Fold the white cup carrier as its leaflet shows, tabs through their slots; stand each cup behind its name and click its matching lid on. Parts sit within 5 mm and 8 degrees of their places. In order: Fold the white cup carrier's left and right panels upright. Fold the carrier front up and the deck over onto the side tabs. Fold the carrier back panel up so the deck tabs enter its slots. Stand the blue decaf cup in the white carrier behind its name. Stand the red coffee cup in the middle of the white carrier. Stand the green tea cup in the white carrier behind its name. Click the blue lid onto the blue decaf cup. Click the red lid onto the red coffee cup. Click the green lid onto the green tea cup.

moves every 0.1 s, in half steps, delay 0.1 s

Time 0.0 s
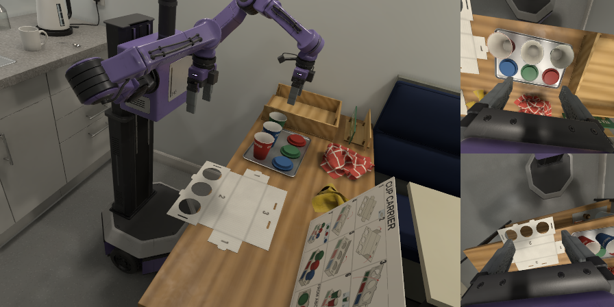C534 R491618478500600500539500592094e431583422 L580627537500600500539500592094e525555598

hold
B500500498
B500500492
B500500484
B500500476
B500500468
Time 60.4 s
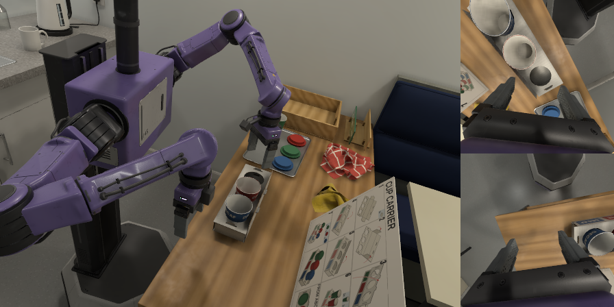C534 R497646382500600500533500595082e428604336 L544645459500600500456500590087e512567533

L542508640e483518609
L542510640e479522605
L542512640e476528601
L541512642e473532598
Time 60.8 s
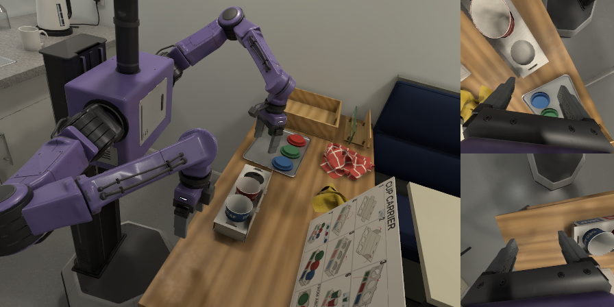C534 R497645382500600500533500595082e428604336 L551645480500600499456500590087e510569551

L543510642e471534593
L544510641e467536586
L542510640e466538579
L542512640e467542573
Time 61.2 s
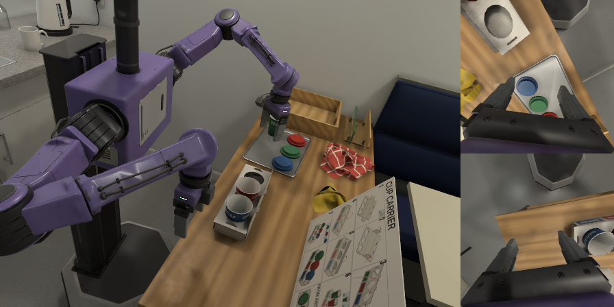C534 R497645382500600500533500595082e428604336 L558647502500600499456500590087e505574566

L544510641e468542567
L544510641e469542560
L544510641e470542552
L542510640
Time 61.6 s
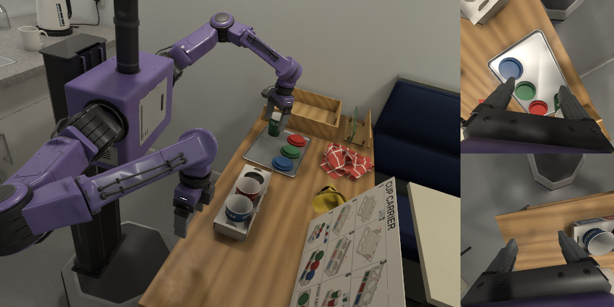C534 R497645382500600500533500595082e428604336 L564648524499600499456500590087e500581577

L542510640
L542510640
L540510634
L529508601e492524516
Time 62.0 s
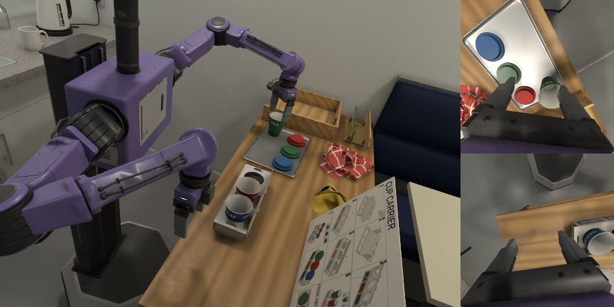C534 R497645382500600500533500595082e428604336 L571650545499600499456500590087e497587583

L519504562
L509502528
hold
hold
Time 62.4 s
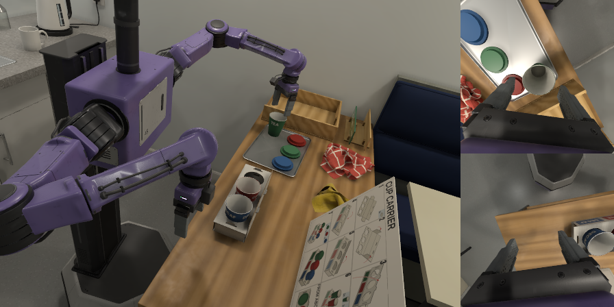C534 R497645382500600500533500595082e428604336 L575651558499600500456500590087e496590585

hold
hold
L498526504
L497550507
L497566507
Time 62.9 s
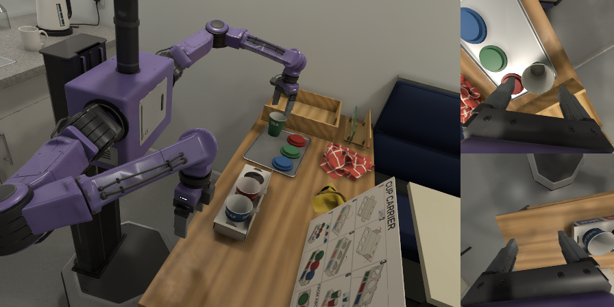C534 R497645382500600500533500595082e428604336 L575651559499600500456500590087e496590585

L497564505
L499546502
L500528500
hold
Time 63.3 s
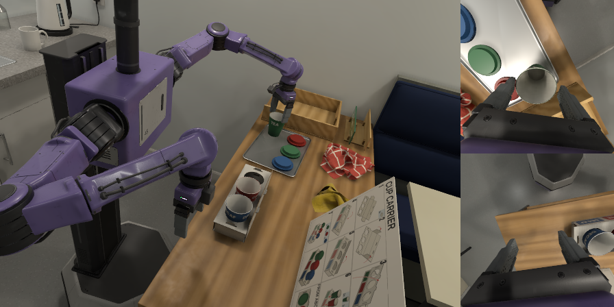C534 R497645382500600500533500595082e428604336 L575661560499600500456499590087e496593586

hold
hold
L500500500500500500497
hold
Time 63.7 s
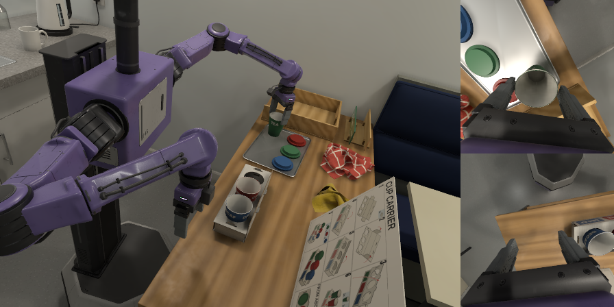C534 R497645382500600500533500595082e428604336 L575663560499600500456500590087e497593586

L498500499500500500497
hold
L500500500501500498497
hold
